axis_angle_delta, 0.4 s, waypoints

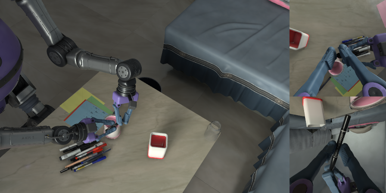R 541 197 179, 43 83 -34, -76 54 35, 9. L 583 212 245, 19 -38 -90, -42 -86 28, 7. Camera 945 -284 1194, -30 53 -79, 81 58 8

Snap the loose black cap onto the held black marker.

right position: 0.3 0.1 0.6; rotation: 0.82 -0.53 -0.21 0.6; gripper: 0.0
left position: -1.0 -0.3 -2.0; rotation: 0.26 0.94 -0.21 0.8; gripper: 0.0
